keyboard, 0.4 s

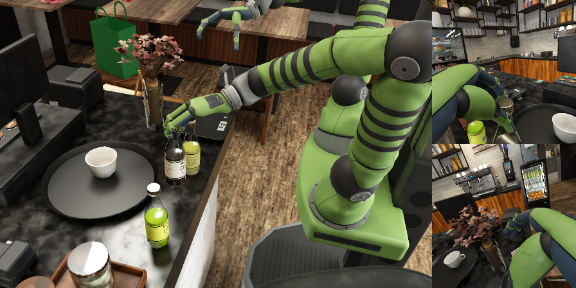R 27 471 1174, -40 64 -66, -90 -13 42, 118, tips 15 -28 141, 23 110 144, 6 110 144. L -80 548 754, -63 78 3, 57 43 70, 21, tips 14 -26 147, 23 -64 143, 6 -61 144. Camera 772, 3 61 79, 100 -4 0

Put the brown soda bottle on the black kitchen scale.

L> a38 r3 w63 e16 x16
